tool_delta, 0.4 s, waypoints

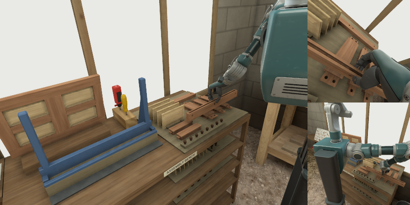R 325 466 958, 0 100 1, -59 -1 80, 19, tips 15 29 124, 24 63 125, 6 63 125, -10 40 60, -21 39 54. Base. Camera 567, -3 43 90, 100 8 0

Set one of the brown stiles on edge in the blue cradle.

R500500490500500500485t502517495i499491497m500492497r500501497l500501498
